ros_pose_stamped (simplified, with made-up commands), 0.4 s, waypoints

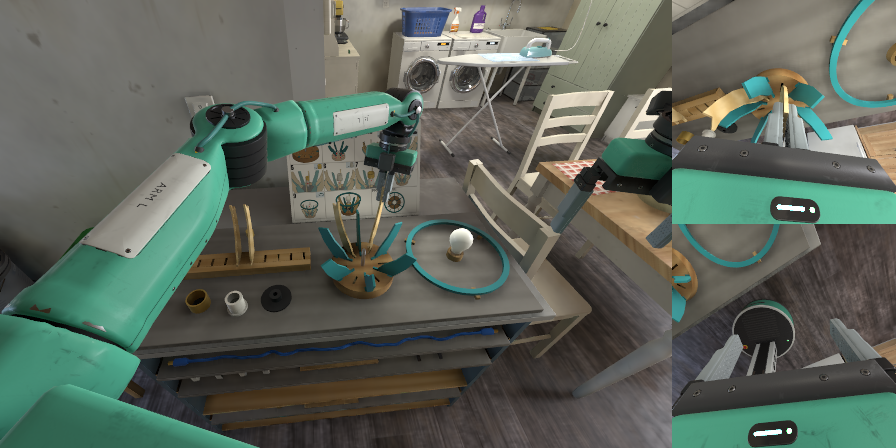R 499 -280 338, 0 0 -100, 0 -100 0, 110. L 707 42 187, -26 5 -96, -19 -98 0, 5. Base. Head 14 42. Camera 137 18 604, 72 18 -67, 24 -97 0
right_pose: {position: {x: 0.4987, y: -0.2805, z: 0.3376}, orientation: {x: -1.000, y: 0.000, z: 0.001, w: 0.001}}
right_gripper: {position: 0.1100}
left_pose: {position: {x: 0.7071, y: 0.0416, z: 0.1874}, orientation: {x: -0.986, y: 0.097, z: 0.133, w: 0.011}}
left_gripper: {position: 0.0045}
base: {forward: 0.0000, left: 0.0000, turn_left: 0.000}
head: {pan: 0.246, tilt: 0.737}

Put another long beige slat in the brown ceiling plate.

left_pose: {position: {x: 0.7069, y: 0.0427, z: 0.1570}, orientation: {x: -0.986, y: 0.097, z: 0.133, w: 0.011}}
left_gripper: {position: 0.0000}
base: {forward: 0.0002, left: -0.0002, turn_left: 0.000}
